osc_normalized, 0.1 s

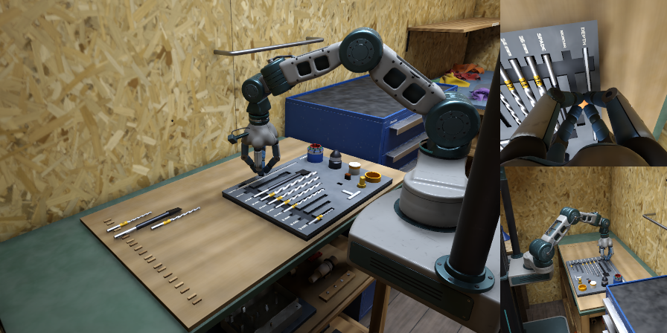R 568 25 82, 8 -10 -99, 60 -79 12, 6, tips 0 -12 157, 14 0 158, 0 12 157, -16 0 158. Base. Camera -178 757 567, 67 -62 -42, -69 -73 -3

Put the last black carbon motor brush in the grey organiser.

[-0.133, -0.109, -0.001, -0.019, -0.049, -0.136, 1.00, 0.000, 0.000, 0.000, 0.000, 0.000, 0.000, 0.000, 0.000, 0.000, 0.000, 0.000, 0.000, 0.000, 0.000, 0.000]
